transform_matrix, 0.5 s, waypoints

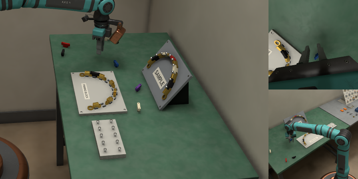R 558 372 70, 0 -1 -100, 18 98 -1, 26. Camera 738 -1435 1027, 0 84 -54, 99 6 9
matrix: -0.984 0.180 0.001 0.558 0.180 0.984 -0.007 0.372 -0.002 -0.007 -1.000 0.070; gripper: 0.026

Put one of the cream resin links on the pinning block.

matrix: -0.987 0.161 0.003 0.560 0.161 0.987 0.001 0.596 -0.003 0.002 -1.000 0.065
